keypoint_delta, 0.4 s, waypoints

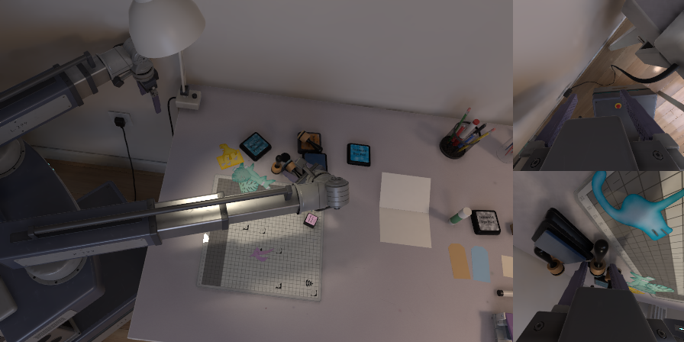R 186 1085 539, -32 72 62, -72 24 -65, 40. L -272 1152 808, 0 100 0, 63 0 -78, 80. Camera 1850, 6 90 44, 100 -7 0

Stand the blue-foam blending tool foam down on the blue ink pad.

R500501501471510473529490526 L500500500
